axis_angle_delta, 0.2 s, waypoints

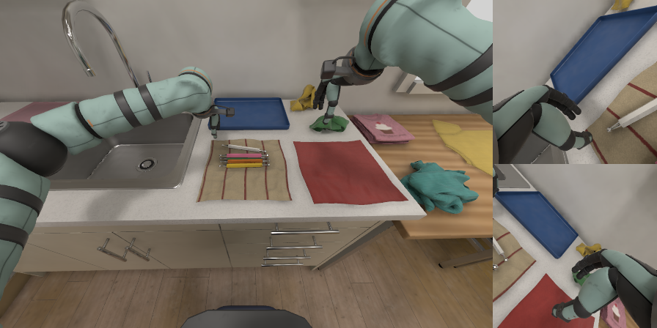R 559 -186 1085, 0 0 -100, 100 0 0, 55, tips 13 6 105, 17 76 105, 4 73 105. L 645 102 967, 0 0 -100, -100 -1 0, 31, tips 13 -18 105, 18 -61 105, 4 -62 105. Base. Head 0 35. Camera 191 0 1295, 68 0 -73, 0 -100 0

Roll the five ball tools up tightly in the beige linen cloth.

right position: 2.5 2.8 -2.7; rotation: 0.04 -1.00 0.08 0.2; gripper: 4.8; thumb: 0.0 0.4 0.0; index: 0.0 -0.4 0.0; middle: 0.0 -0.5 0.0
left position: 0.1 0.1 -0.4; thumb: 0.0 0.1 0.0; index: 0.0 0.1 0.0; middle: 0.0 0.0 0.0
base: 0.0 0.0 0.0
